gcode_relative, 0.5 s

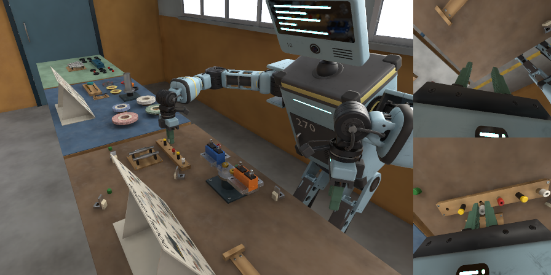R 521 -473 68, 1 1 -100, 1 100 1, 14. L 434 318 228, 1 0 -100, -77 -63 -1, 44. Base. Camera 978 637 701, -45 -76 -47, -85 52 -3

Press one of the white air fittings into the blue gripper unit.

T1 G91 G1 X-66.5 Y59.1 Z57.7 A0.0 B0.0 C0.0 S0.0
